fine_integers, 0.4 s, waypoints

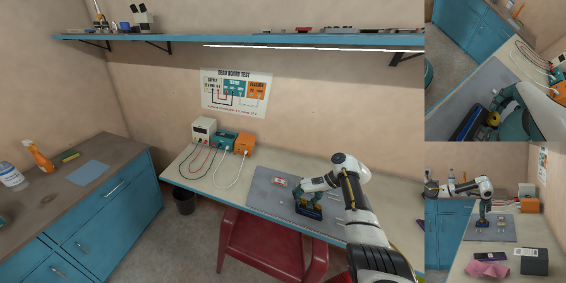R 524 -377 50, 0 0 -100, 26 97 0, 28, tips 15 25 124, 23 68 125, 7 68 125, -10 40 66, -22 39 60. Base. Camera 85 -2 653, 82 4 -57, 4 -100 0
52378,-37743,4965,4092,31116,59,2797,1465,2535,12406,2339,6830,12492,688,6835,12527,-965,4013,6605,-2153,3907,5970,0,0,0

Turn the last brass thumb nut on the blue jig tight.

52352,-37707,5013,-666,31476,73,2784,1455,2547,12405,2339,6834,12490,687,6830,12522,-967,4017,6553,-2138,3908,5980,0,-2,3
